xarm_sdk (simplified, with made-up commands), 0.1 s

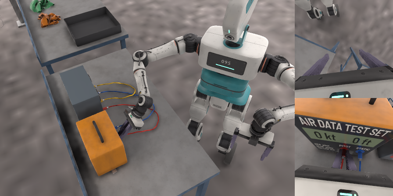R 658 -387 924, 56 -37 -74, -56 -83 0, 15. L 516 242 1041, 0 0 -100, 0 100 0, 128. Base. Camera 1212 156 2093, -56 -35 -75, -48 88 -5
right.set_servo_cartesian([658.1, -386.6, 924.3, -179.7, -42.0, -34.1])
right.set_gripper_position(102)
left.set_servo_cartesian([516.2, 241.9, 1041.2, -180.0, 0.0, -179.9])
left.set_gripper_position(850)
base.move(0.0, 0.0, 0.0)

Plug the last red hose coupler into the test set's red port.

right.set_servo_cartesian([657.6, -385.8, 925.3, -179.7, -42.0, -34.1])
right.set_gripper_position(201)
left.set_servo_cartesian([515.8, 241.8, 1041.3, -179.9, 0.0, -179.9])
